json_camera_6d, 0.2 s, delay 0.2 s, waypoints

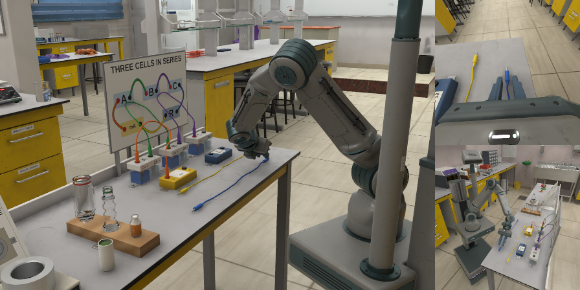R 158 34 1513, 42 35 83, 86 15 -49, 21. Base. Camera 530, -2 -95 -30
{"arm": {"position": [0.158, 0.034, 1.513], "rotation": [0.298, -0.924, 0.241, 0.857, 0.147, -0.495], "gripper": 0.021}, "base": [0.000, 0.000, 0.000]}

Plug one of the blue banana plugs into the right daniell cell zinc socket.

{"arm": {"position": [0.169, 0.049, 1.538], "rotation": [0.308, -0.920, 0.241, 0.857, 0.158, -0.491], "gripper": 0.021}, "base": [0.000, 0.000, 0.000]}
